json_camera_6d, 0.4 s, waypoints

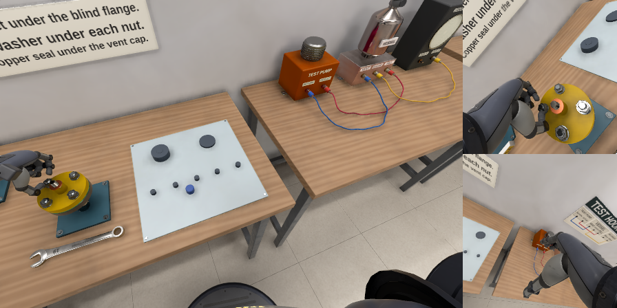R 215 -255 320, 0 61 79, -17 -78 60, 96, tips 15 -12 123, 21 106 124, 4 106 125, -13 107 122, -28 104 102. L -480 71 560, 0 61 79, 5 79 -61, 13, tips 17 -27 106, 17 -67 108, 6 -43 74, -10 -40 66, -21 -39 59. Camera 606, 0 -61 -79
{"right": {"position": [0.215, -0.255, 0.320], "rotation": [-0.985, 0.135, -0.104, -0.170, -0.781, 0.601], "gripper": 0.096, "thumb": [0.015, -0.012, 0.123], "index": [0.021, 0.106, 0.124], "middle": [0.004, 0.106, 0.125], "ring": [-0.013, 0.107, 0.122], "little": [-0.028, 0.104, 0.102]}, "left": {"position": [-0.480, 0.071, 0.560], "rotation": [0.999, -0.039, 0.027, 0.047, 0.789, -0.613], "gripper": 0.013, "thumb": [0.017, -0.027, 0.106], "index": [0.017, -0.067, 0.108], "middle": [0.006, -0.043, 0.074], "ring": [-0.010, -0.040, 0.066], "little": [-0.021, -0.039, 0.059]}}

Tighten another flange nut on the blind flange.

{"right": {"position": [0.215, -0.254, 0.319], "rotation": [-0.985, 0.135, -0.105, -0.171, -0.781, 0.601], "gripper": 0.096, "thumb": [0.015, -0.012, 0.123], "index": [0.021, 0.106, 0.124], "middle": [0.004, 0.106, 0.125], "ring": [-0.013, 0.107, 0.122], "little": [-0.028, 0.104, 0.102]}, "left": {"position": [-0.481, 0.078, 0.569], "rotation": [0.999, -0.032, 0.021, 0.038, 0.794, -0.607], "gripper": 0.014, "thumb": [0.017, -0.027, 0.106], "index": [0.017, -0.067, 0.108], "middle": [0.007, -0.044, 0.074], "ring": [-0.010, -0.041, 0.065], "little": [-0.021, -0.039, 0.060]}}
